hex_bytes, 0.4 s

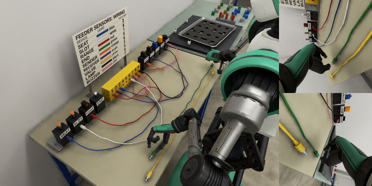R 496 797 1164, 37 71 61, -85 -1 53, 13, tips 15 27 124, 15 67 125, 7 43 74, -10 40 66, -21 39 60. L 58 794 488, -39 72 -58, 83 0 -56, 13, tips 15 -27 124, 15 -67 125, 7 -43 74, -10 -40 66, -21 -39 60. Base. Camera 840, 0 69 73, 100 1 0

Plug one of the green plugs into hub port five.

8127E380D82880E837DDA80080080080080080080080080080080080080080080081281E8097F38027DBDDC800800800800800800800800800800800800800800800800800800
